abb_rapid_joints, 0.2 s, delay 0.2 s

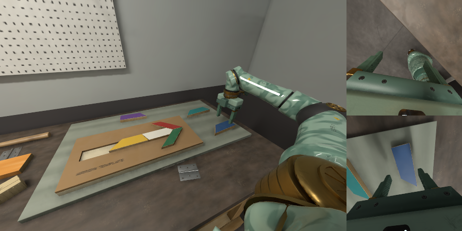R joints 111 97 -88 91 -137 128 54, 358 -615 88, 0 0 -100, -96 27 0, 71. L joints 146 90 -120 118 145 -130 85, 376 443 108, 0 0 -100, 16 -99 0, 110. Torso joints 258. Base. Head -43 31. Camera 165 -62 416, 62 -58 -52, -68 -73 0
T_ROB_R: MoveAbsJ [110.9,96.8,-87.6,90.8,-136.6,127.6,54.2], vmax, fine, tool0;
T_ROB_R: g_MoveTo 71.2;
T_ROB_L: MoveAbsJ [146.1,89.6,-119.6,117.9,144.9,-130.2,85.3], vmax, fine, tool0;
T_ROB_L: g_MoveTo 110.0;
Set_torso [258.1];
Set_base [0.0,0.0,0.0];
Set_head [-43.1,31.2];

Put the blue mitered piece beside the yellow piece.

T_ROB_R: MoveAbsJ [110.7,97.2,-87.7,90.8,-136.4,127.0,53.7], vmax, fine, tool0;
